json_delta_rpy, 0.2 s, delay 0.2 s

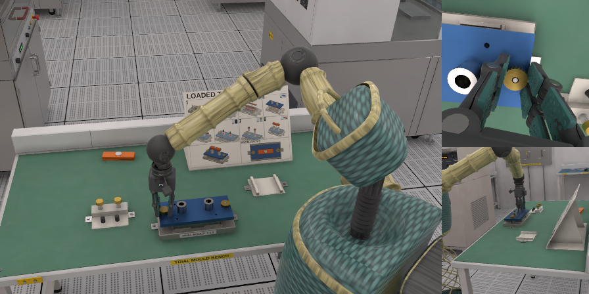R 704 -24 80, -1 0 -100, 72 69 0, 27. Base. Camera -223 731 1122, 56 -61 -56, -73 -69 3

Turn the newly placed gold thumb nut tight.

{"arm": {"position": {"x": 0.2, "y": -0.8, "z": -0.2}, "rotation": {"roll": 0.0, "pitch": -0.2, "yaw": -23.6}, "grip": 0.00}}
